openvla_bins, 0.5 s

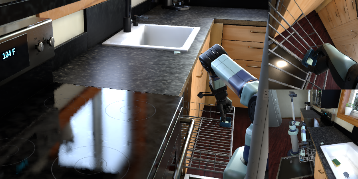R 491 157 2000, 24 96 15, 28 -22 94, 23, tips 15 21 124, 15 73 126, 6 44 74, -10 40 66, -22 39 59. Camera 1469, 1 -93 -36

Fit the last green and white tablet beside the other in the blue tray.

125 87 111 131 128 129 59 128 128 128 128 128 128 128 128 128 128 128 128 128 128 128
